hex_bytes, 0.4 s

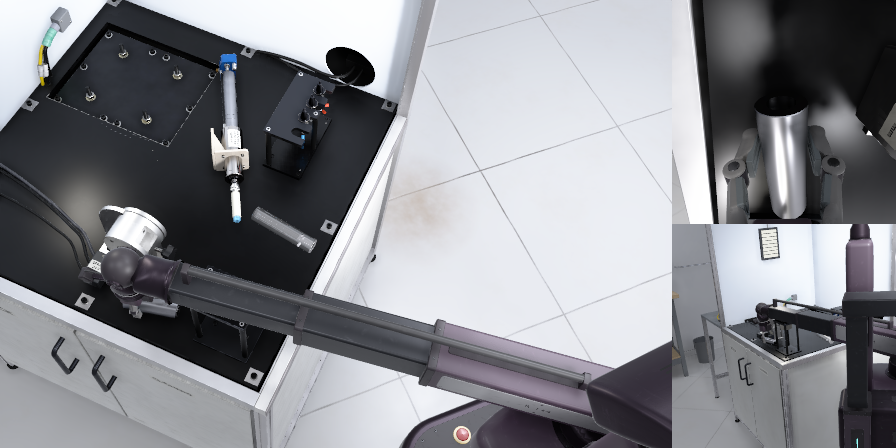R -301 1467 620, 1 100 7, 19 -7 98, 34. Camera 1487, 6 87 49, 100 -7 0

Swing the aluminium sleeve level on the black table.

8048027BF800800800FFF
